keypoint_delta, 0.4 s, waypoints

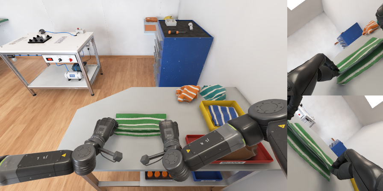R 100 533 338, 14 81 57, -14 -55 82, 0, tips 14 40 124, 20 49 125, 4 47 126, -13 47 121, -28 49 109. L -138 535 348, 12 83 54, -13 55 -82, 0, tips 14 -45 125, 21 -53 126, 4 -48 126, -13 -47 121, -27 -49 109. Base. Head 0 40. Camera 574, 0 68 73, 100 0 0

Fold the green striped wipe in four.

R500510491500500499500500499t503523490i499488495m501493496l500500500 L500509491498502497500497504t504476490i499517493m501506497r500500500l499499500 B499500500
